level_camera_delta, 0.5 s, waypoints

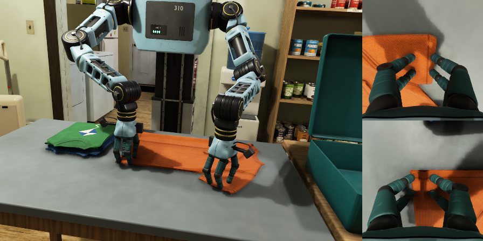R -157 398 818, 1 100 0, 14 0 99, 28, tips 19 -23 131, 19 21 130, -19 22 131, -19 -23 131. L 139 397 702, 0 100 -1, -67 -1 -74, 28, tips 19 23 131, 19 -22 131, -19 -22 131, -19 23 131. Base. Camera 413, 2 30 95, 100 -6 0

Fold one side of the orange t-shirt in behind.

R499504499500500500486t500509500i500495500m500493501r500507500 L500504501500500500487t500493500i500506500m500506500r500492500 B500500500
